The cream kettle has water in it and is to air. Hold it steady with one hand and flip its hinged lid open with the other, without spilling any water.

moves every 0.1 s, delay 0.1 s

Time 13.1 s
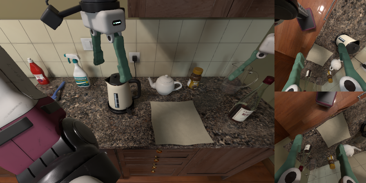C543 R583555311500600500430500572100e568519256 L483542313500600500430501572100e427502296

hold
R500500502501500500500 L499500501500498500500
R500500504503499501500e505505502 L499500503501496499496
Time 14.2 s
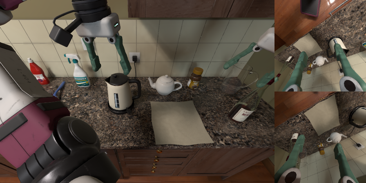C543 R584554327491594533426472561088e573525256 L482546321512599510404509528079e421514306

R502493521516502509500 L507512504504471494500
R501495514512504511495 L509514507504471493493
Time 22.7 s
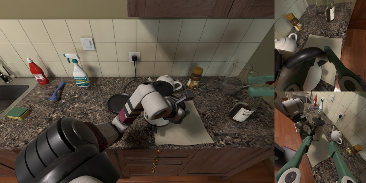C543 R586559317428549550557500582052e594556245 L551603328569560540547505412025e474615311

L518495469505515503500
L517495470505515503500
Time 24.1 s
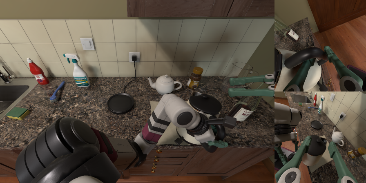C543 R577565323428549549557500582052e590562248 L573602296579561492487504401025e496618291

R493501500
L497495499507500500500
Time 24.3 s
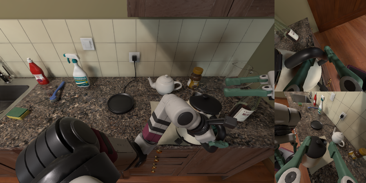C543 R576566325428549550557500582052e589563249 L573602296579561492487504401025e497618291

L497495499509500501500
hold
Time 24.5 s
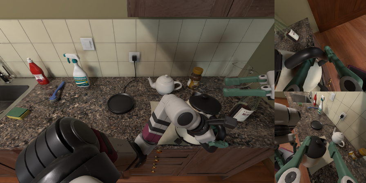C543 R575566325428549550557500582052e588563249 L573602296579561493487506401025e497618290

R499499497 L498495499506500500500
hold
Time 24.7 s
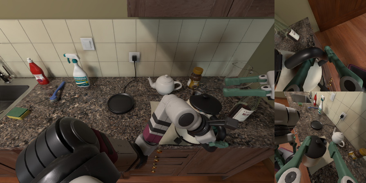C543 R575566325428549550557500582052e588563249 L573602296579561494487507401025e497618290

L497496500507500500500
hold
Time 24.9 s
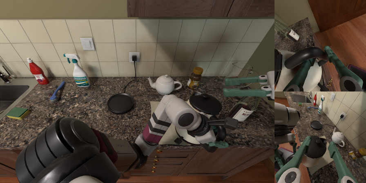C543 R576566324428549550557500582052e588564249 L573602296579561494487507401025e497618289

R497498497 L497495499507500501500
R496497496
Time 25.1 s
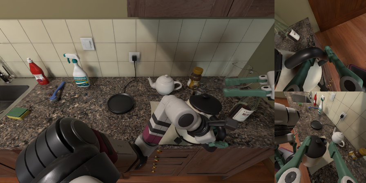C543 R575566324428549550557500582052e588564249 L573602296579561495487508401025e497619289

hold
R498498496 L497495499
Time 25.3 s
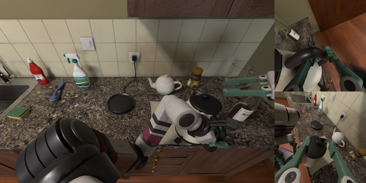C543 R575566324428549550557500582052e588564249 L573602296579561495487508401025e498618289

hold
hold
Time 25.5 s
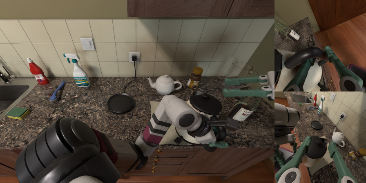C543 R575566324428549550557500582052e588564249 L573602295579561495487508401025e498618289

R496501499499500499500 L497495499507501500500
R494505501
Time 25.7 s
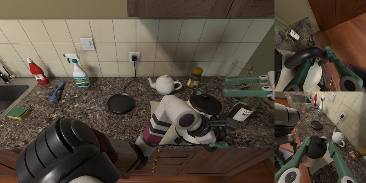C543 R575566324428549550557500582052e589564249 L573602295579561495487508401025e498618289

R492510503499500499500 L497495500506500500500
R489515505498500499500
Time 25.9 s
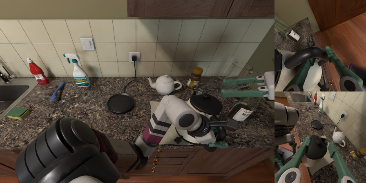C543 R574568325429550549557501582052e588565250 L573602295579561495487509401025e497618289

R488516506497500499500
R488517506497500498500
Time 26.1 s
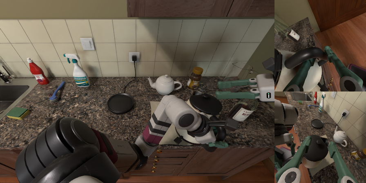C543 R572572327429551548557502582052e586566250 L573602296579561495487509401025e497618289

R488515506498499498500
R488513505498500499500
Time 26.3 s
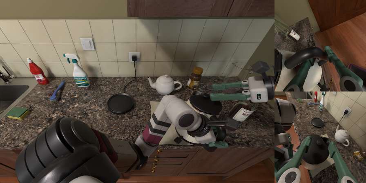C543 R569576328429553546557503582052e585567252 L573602296579561495487509401025e497618289

R489511503
R490508502
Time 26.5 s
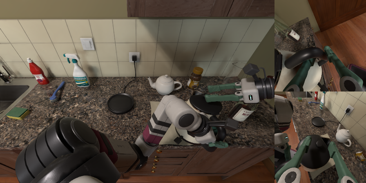C543 R567579330430554546557505582052e583567253 L573602296579561495487509401025e497618289

R493505501
R495503500
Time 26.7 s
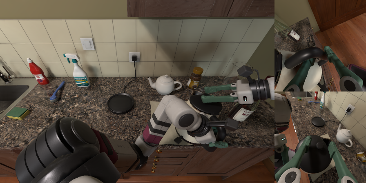C543 R565581331430554546557505582052e582569253 L573602296579561495487509401025e497618289

hold
hold
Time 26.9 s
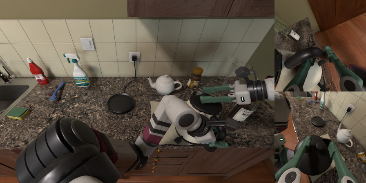C543 R565582332430554546557505582052e581569254 L573602296579561495487509401025e497618289

hold
R498498498500500500460
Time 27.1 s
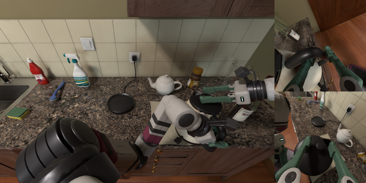C543 R565582332430554546557504582052e581569254 L573602296579561495487509401025e497618289

R498498498500500500460
R498499498501499500460
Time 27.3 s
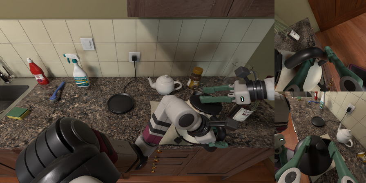C543 R565582332430554546557505582052e581569254 L573602296579561495487509401025e497618289

hold
hold
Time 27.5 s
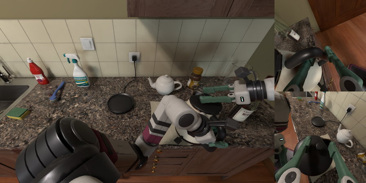C543 R565582332429554545556504583051e581569254 L573602296579561495487509401025e497618289

R499498497500500499460
R498498497500500500460
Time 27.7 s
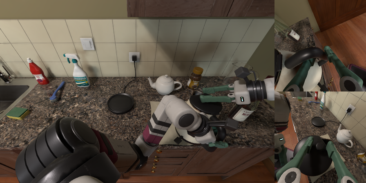C543 R565582332429554545556504583036e581569254 L573602296579561495487509401025e497618289

hold
hold
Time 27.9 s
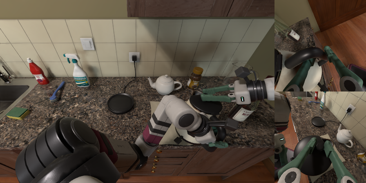C543 R565582332429554545556504583022e581569254 L573602296579561495487509401025e497618289

hold
hold
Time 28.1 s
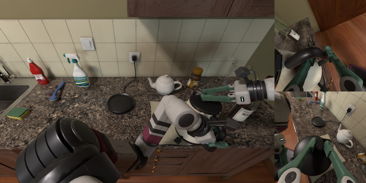C543 R565582332429554545556505583021e581569254 L573602296579561495487509401025e497619289

hold
hold
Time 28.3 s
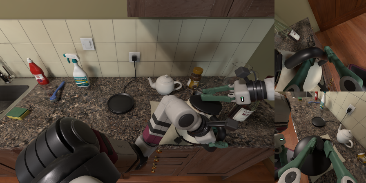C543 R565582332429554545556505583021e581569254 L573602296579561495487509401025e497619289

hold
R499497497502501500500
